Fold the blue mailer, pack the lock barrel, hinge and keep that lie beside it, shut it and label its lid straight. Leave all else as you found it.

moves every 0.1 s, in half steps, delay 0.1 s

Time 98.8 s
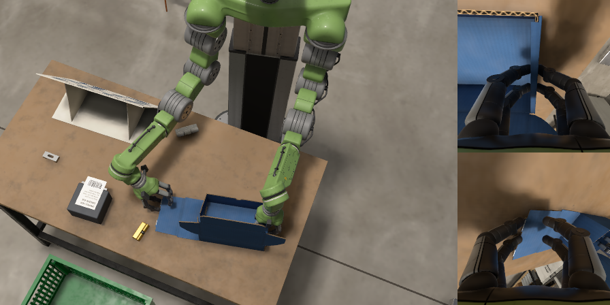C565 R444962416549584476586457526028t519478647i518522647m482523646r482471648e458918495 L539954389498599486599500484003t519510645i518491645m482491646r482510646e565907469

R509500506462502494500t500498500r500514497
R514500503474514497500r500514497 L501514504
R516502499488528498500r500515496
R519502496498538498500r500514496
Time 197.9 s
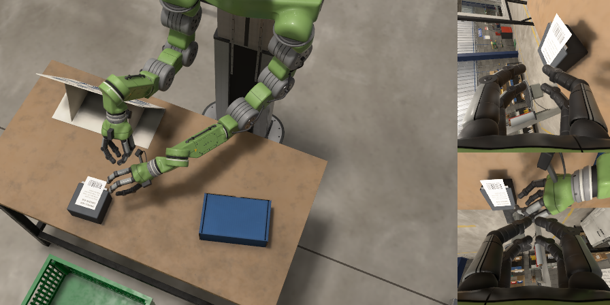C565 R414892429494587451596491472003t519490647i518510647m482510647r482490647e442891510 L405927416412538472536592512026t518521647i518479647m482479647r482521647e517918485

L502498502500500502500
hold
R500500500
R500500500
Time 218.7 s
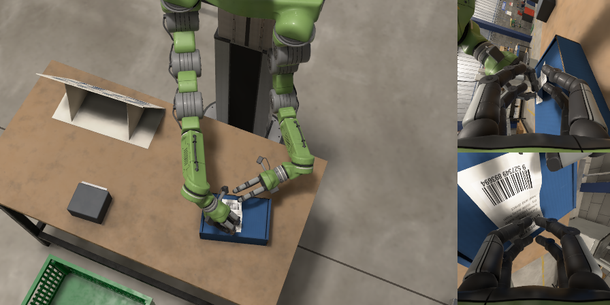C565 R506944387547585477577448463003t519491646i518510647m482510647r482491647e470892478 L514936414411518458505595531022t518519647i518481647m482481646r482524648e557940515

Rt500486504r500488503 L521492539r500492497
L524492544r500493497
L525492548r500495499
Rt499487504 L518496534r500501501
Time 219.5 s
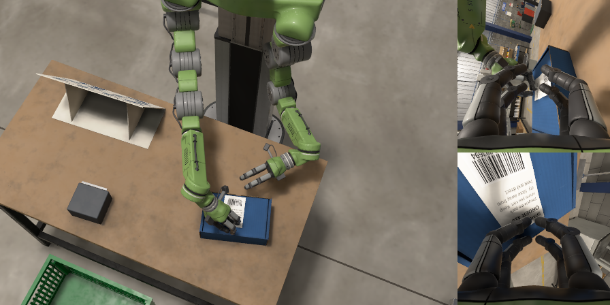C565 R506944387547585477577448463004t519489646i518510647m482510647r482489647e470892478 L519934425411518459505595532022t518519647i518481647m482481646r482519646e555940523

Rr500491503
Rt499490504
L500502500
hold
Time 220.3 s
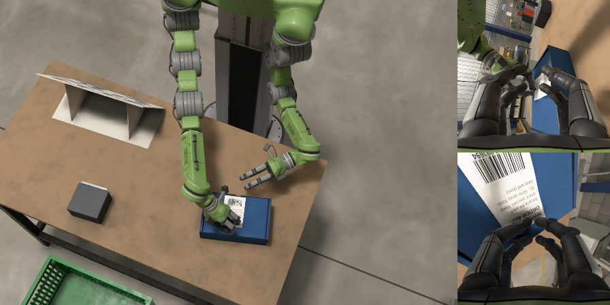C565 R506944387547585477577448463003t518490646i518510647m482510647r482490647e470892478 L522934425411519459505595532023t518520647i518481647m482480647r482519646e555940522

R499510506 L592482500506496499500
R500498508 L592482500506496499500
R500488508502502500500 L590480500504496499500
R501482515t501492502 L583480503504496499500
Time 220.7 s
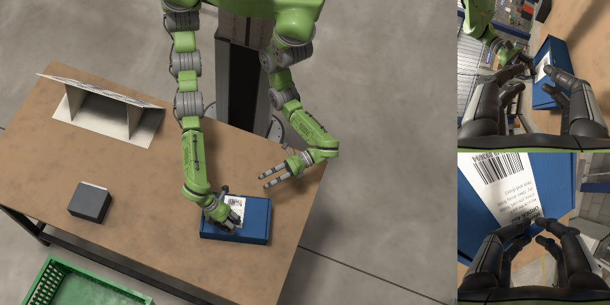C565 R507943387546586477577449462008t517486649i518510647m482510647r482485649e470892479 L541931424412520457504593536029t518523647i518477647m482477647r482522646e558939516

R510486539t501496501r500496501 L554484505
R521492559t501502499r500505498e507546546 L522492504
R516508550t500507498r500508498e507542538
R505516524t500507498r500508498e501524515 Le500498498
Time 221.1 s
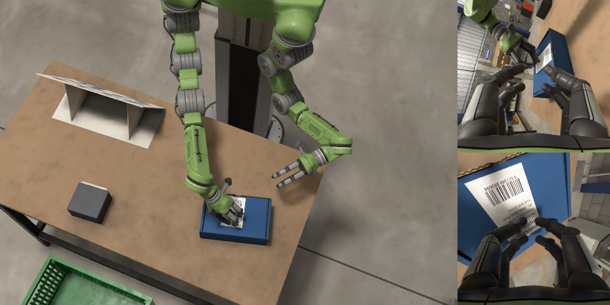C565 R509942396546586477577449462009t518485649i518510647m482510647r482485648e471899486 L548929425413521456504593537029t518523647i518477647m482477647r482523646e560938513

R500524508t500505498
R499522504r500502499
R499516504
hold
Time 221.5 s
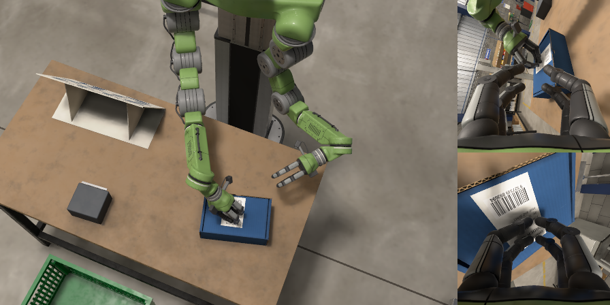C565 R509945396546586477577448462001t518492645i518510647m482510647r482493645e471901487 L547929425413521456504593537029t518523647i518477647m482477647r482523646e560937513

R501510504
R501506504t500496502r500495502
R501490506
R502474513t500495502r500494502
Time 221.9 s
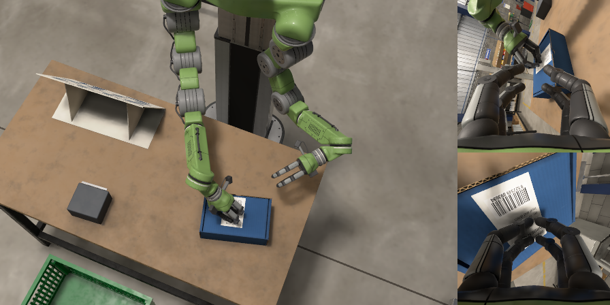C565 R509945397546586477577449462003t518491646i518510647m482510647r482491646e471901487 L548929425413521456504593537029t518523647i518477647m482477647r482523646e560937513

R504474540t500497502
R506486562t500501500r500501500
R505506554
R501516527
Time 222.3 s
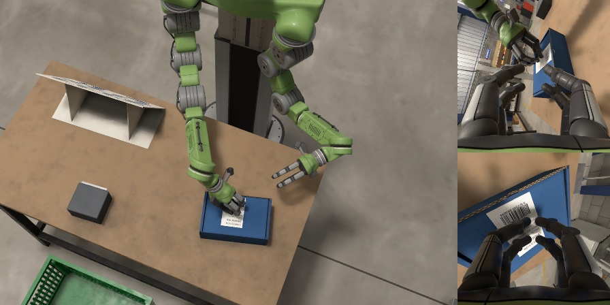C565 R511942405546586477577449462004t518489647i518510647m482510647r482489647e471905495 L548929425413521456504593537029t518523647i518477647m482477647r482523646e560937513

R500524508
R500526502
R499516504
hold
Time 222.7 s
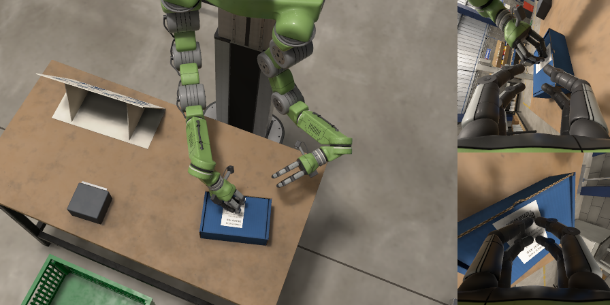C565 R511946406546586477577448462001t518493645i518510647m482510647r482493645e471907495 L548929425413521456504593537029t518523647i518477647m482477647r482523646e561937513

Rt500496502r500496502
R499506504t500495502r500495502
R499498504t500494502r500494502
R499488506r500493502
R499480506t501494502r500493502
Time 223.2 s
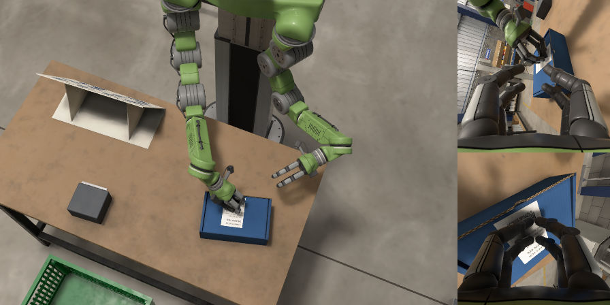C565 R511945406546586477577449462004t518490647i518510647m482510647r482490646e471907496 L548929425413521456504593537029t518523647i518477647m482477647r482523646e561937513

R493472507r500497501
R462456517t500501500r500501500
R427444530t500503499r500503499
R401448535
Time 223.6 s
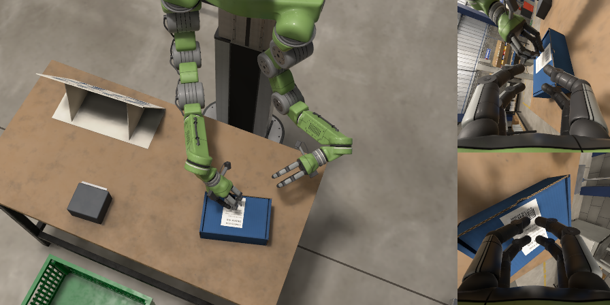C565 R504937409546586477577449462005t519489647i518510647m482510647r482489647e468905498 L548929425413521456504593537029t518523647i518477647m482477647r482523646e560937513

R389462533
R386472530
R392474527
R431482519
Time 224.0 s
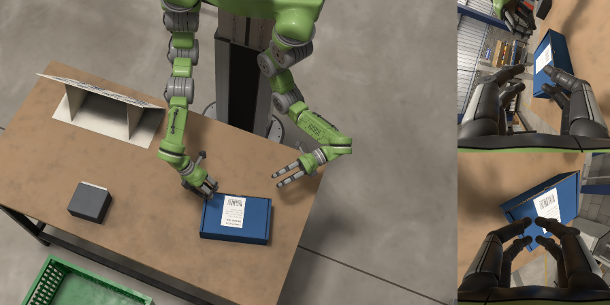C565 R481930415546586477577448462004t519490647i518510647m482510647r482490646e458903502 L548929425413521456504593537029t518523647i518477647m482477647r482523646e561937513

R472492509
hold
hold
hold
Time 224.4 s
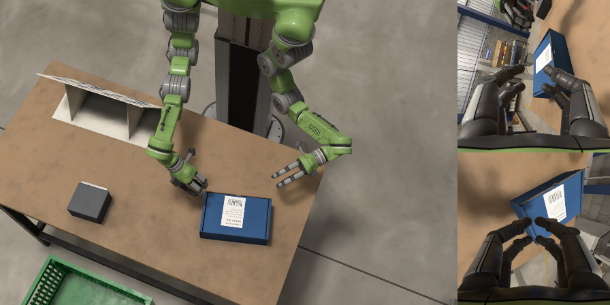C565 R478929415546586477577449462004t519490647i518510647m482510647r482490646e457902502 L548929425413521456504593537029t518523647i518477647m482477647r482523646e560937513

hold
L499498504
L499496506
hold
hold
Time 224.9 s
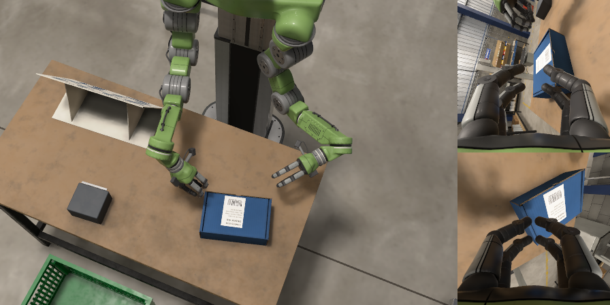C565 R478929415546586478577449462004t519490647i518510647m482510647r482490646e457902502 L548929425413521456504593537029t518523647i518477647m482477647r482523646e560937513

hold
R495488503t500494500i500506500m500506500r500494500 L506490499t500505500i500494500m500495500r500506500
R493476503t500489500i500512500m500511500r500489500 L515482497t500511500i500489500m500489500r500511500
R492468500t500484500i500516500m500516500r500484500 L521476498t500514500i500486500m500486500r500514500
R492468500t500485500i500516500m500516500r500484500 L523476499m500489500
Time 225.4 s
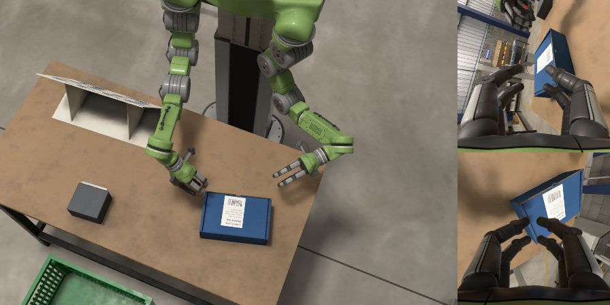C565 R477926415546586477577449462019t519482647i518517647m482517647r482483646e457900501 L550926425413521456504593537044t518531647i518470647m482470647r482530647e562937511

R492470500 L521476498r500506500
R492468500 L521476498
R492470500 L521476498
R491470502 L521476496
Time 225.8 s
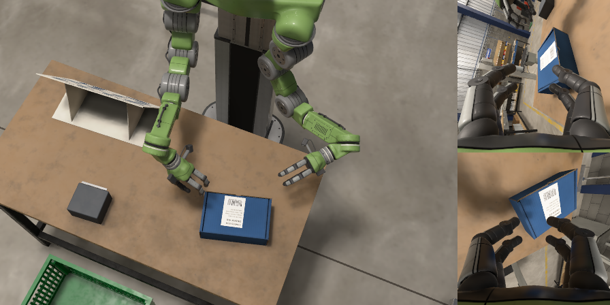C565 R476920415546586477577449462044t519470647i518530647m482530647r482470646e456896500 L554922424413521456504593537059t518538647i518463647m482462647r482537646e565935508

R491470502e494484491 L519478498
R491470502e494488489 L519478498
R494480501e496492491 L512486500
hold
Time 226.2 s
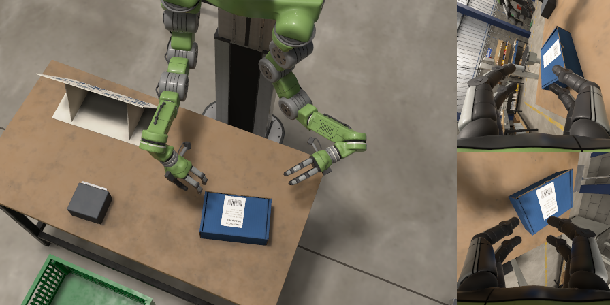C565 R474914415546586477577449462045t519470647i518530647m482531647r482469646e455893498 L558918423413521456504593537059t518538647i518463647m482462647r482537646e568933505

hold
R499498504
hold
hold
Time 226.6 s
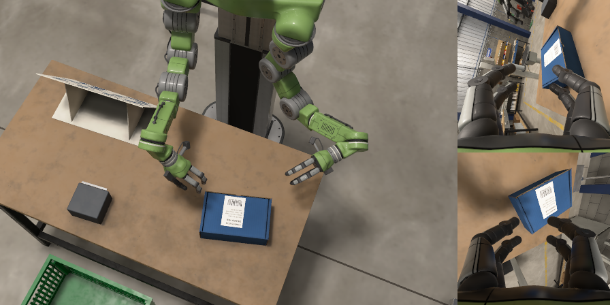C565 R474914415546586477577449462045t519470647i518530647m482531647r482469646e455893498 L559917423413521456504593537059t518538647i518463647m482462647r482537646e568933505

hold
hold
hold
hold
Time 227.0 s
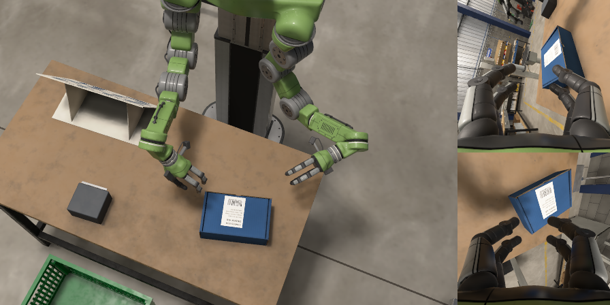C565 R474914415546586478577449462045t519470647i518530647m482531647r482469646e455893498 L559917423413521456504593537059t518538647i518463647m482462647r482537646e568933505

done
